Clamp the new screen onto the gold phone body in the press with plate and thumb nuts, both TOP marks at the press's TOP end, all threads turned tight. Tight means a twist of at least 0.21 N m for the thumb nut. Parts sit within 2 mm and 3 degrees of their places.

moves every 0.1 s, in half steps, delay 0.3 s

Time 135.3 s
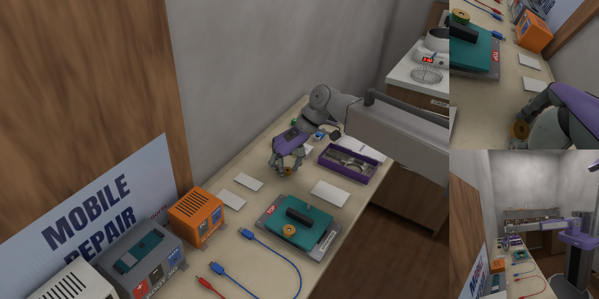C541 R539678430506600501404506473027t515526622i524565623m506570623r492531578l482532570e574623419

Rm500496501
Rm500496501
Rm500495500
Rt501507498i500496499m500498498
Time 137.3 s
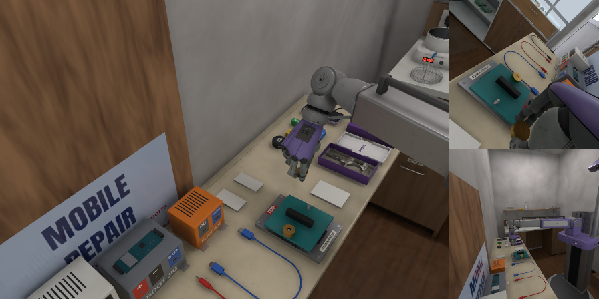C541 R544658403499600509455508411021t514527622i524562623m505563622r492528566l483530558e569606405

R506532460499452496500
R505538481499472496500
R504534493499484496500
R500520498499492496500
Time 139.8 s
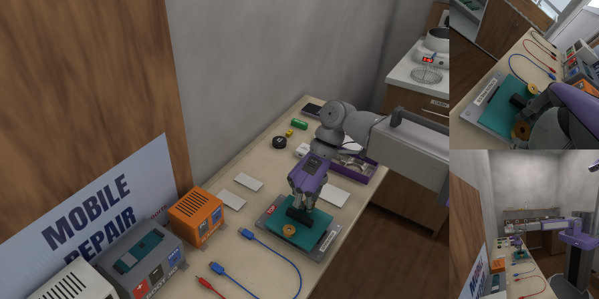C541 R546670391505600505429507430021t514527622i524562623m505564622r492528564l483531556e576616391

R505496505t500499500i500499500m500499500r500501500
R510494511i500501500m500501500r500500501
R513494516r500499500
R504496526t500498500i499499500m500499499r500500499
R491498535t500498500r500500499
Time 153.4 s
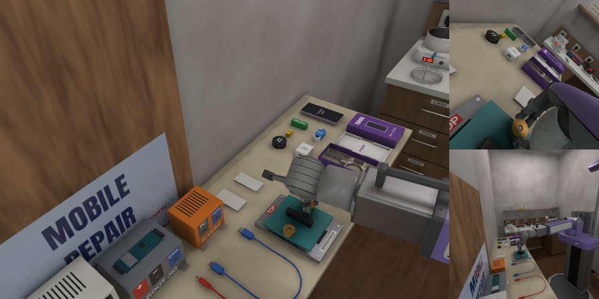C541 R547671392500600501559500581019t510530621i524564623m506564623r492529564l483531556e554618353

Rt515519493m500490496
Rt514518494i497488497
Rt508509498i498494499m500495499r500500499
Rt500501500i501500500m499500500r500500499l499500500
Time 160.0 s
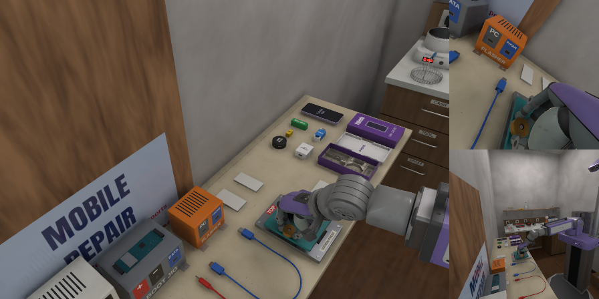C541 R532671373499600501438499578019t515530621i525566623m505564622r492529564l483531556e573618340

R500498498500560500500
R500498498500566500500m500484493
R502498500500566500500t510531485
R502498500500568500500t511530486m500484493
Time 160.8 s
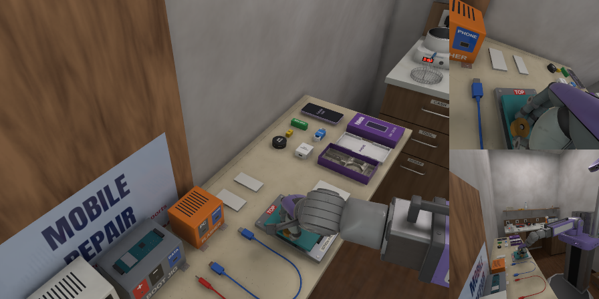C541 R531671373500600501501499600019t512531621i526565623m506565622r492529564l483531556e558619334

R500498500498568500500i497484495
R500498500498568500500t516526488
R498498500498554500500i498485496m500488495
R498498500500530500500t518525488i497484495m500491496
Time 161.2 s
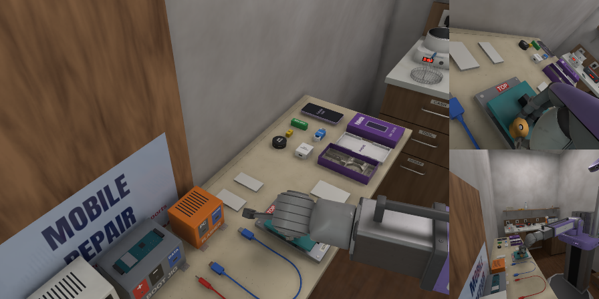C541 R532671373500600501546499589018t509531620i523565623m506564622r492529564l483531556e545619336

Rt518524489i497483495m500494498
Rt518522490m500495498
hold
R495498505498502501500t517521491i499484495m500497498
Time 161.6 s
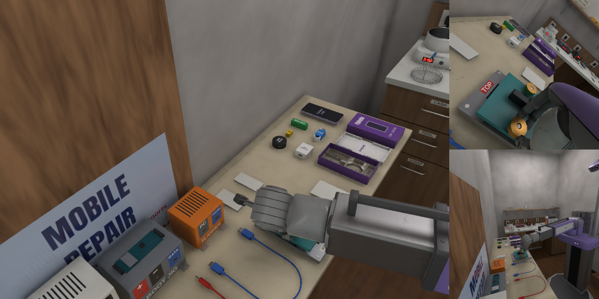C541 R532671372500600502567498575014t510533620i523566623m506559620r492529564l483531556e539619338

R495498505497516503500t517520491
R494498507495532505500m500497499
R494498507495540505500t517520491
R494496507497540505500t518522490i497483495
R494496507497526505500
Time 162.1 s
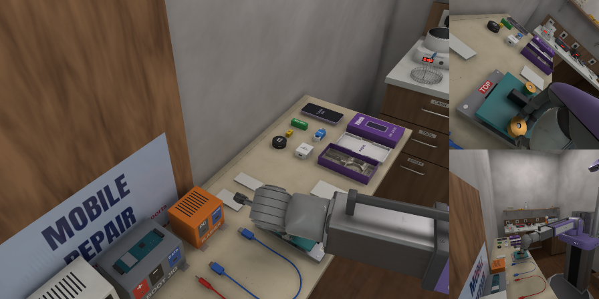C541 R532671372500600501572500570014t510534620i523566622m506559620r492529564l483531556e537619340

Rm499496498
Rt519519491
hold
Rt519518492i498484495m500498499
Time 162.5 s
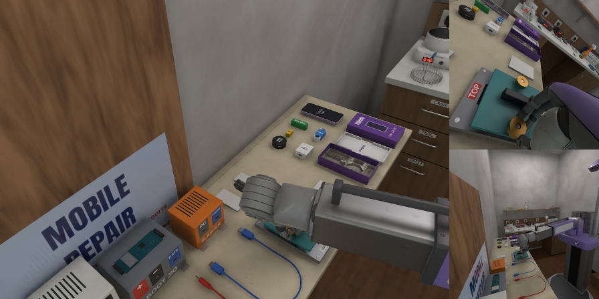C541 R532671372498600499585503553013t508535620i523565622m506560621r492529564l483531556e535618344

Rt510509497i499492498m500499500r500500499
Rt501500500i500501500m500501500r500500499
R494494507t500499500r499500500
Rm500501500r499500500
R497494505t503499500i500501500r500500499
R499490504t503499500m500500499r500500499
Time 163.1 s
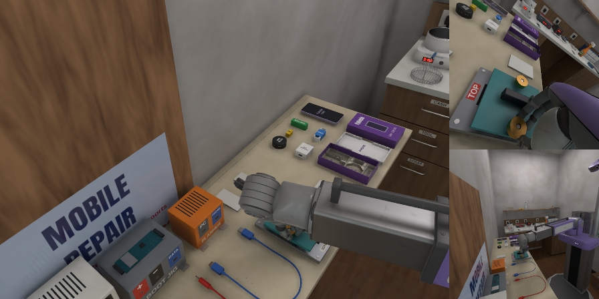C541 R532671372497600499585503552014t505534620i523566623m505560621r492529564l483531556e534618345

R499474504500496500500t504495500i500505500m500504499r501500500l500500501
R500452502500488500500t508489501i500509500m501510500r500500503l500499505
R500432500500474500500t507486502i500512501m501515502r499501509l499500510
R502414500500456498500t506486501i500513500m501515502l499500506
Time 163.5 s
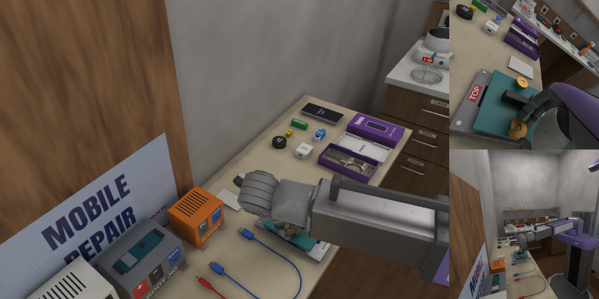C541 R532669372497600499585503552020t506531620i523568623m505563621r492529565l483531556e534616345

R502406500502442499500t503488501i500513500m501514501r499501506l499501509
R502406499504436499500t501489501i500512499m500512501r500502504l500501506
R502420499504444499500t501490501i500510499m500510501r500501503l500501502
R502442500502458499500i500505499m500506500r500501503l500501502
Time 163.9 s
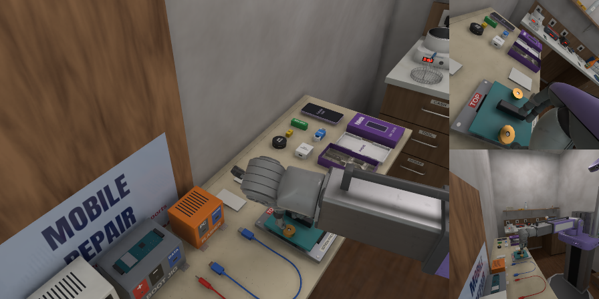C541 R531655373498600498572502569048t514517621i523582623m506578622r491530573l482531564e539602340

R501466502500476498500l500501502
R502486500500490500500i500499501l500501503
R502496500i500498501
Ri500497500
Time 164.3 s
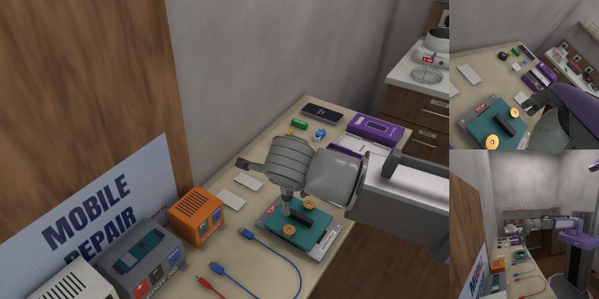C541 R531640373500600500544500590070t515506622i523593622m506590623r491531577l482532568e546593336

Ri500498500
Ri500499500
hold
R502500500
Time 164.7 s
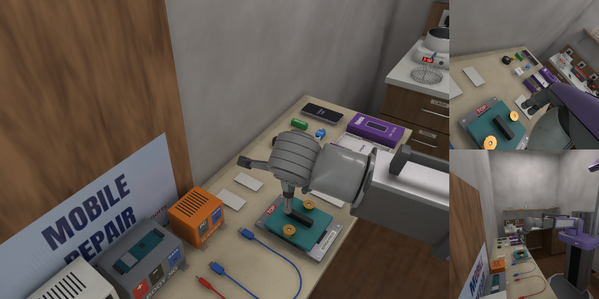C541 R531640373500600500542500591070t515505622i523590622m506590623r491531578l482533570e546592336

R501500502
hold
hold
hold
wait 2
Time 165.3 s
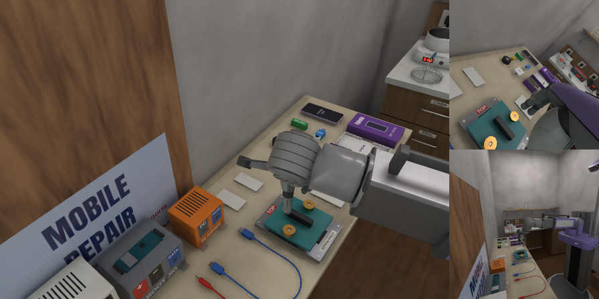C541 R531640373500600500542500591070t515505622i523590622m506590623r491531578l482533570e546593336

hold
hold
hold
hold
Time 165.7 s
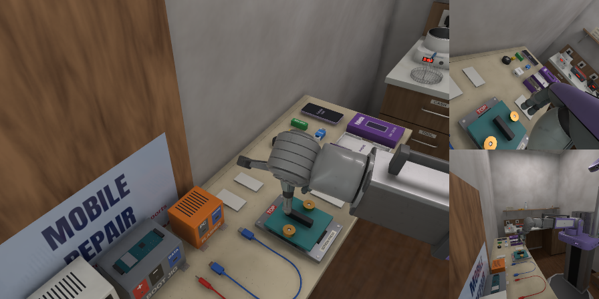C541 R531640373500600500542500591070t515505622i523590622m506590623r491531578l482533570e546593336

hold
hold
hold
hold
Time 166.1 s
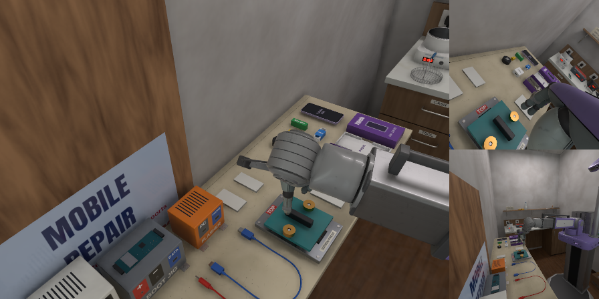C541 R531640373500600500542500591070t515505622i523590622m506590623r491531578l482533570e546593336

done
